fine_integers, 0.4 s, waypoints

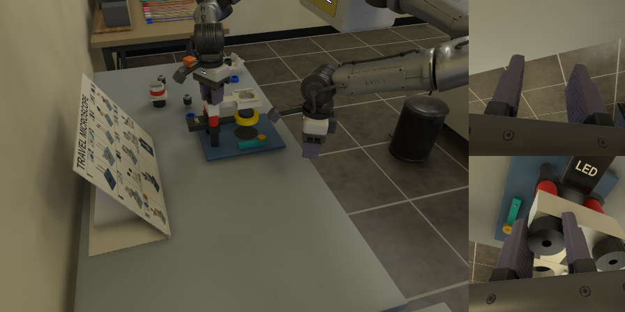R 470 150 190, 0 -1 -100, 54 -84 0, 31. L 280 409 159, 0 0 -100, -45 -89 0, 44. Base. Camera 645 1016 694, -21 -74 -64, -96 27 -1
47033,15025,18998,30087,8858,-42,3102,27955,40940,15885,30523,-7332,36,4356,0,0,0

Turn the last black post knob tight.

47145,15123,18993,30932,-5073,51,2796,27990,40977,15908,30526,-7331,41,4356,0,2,0
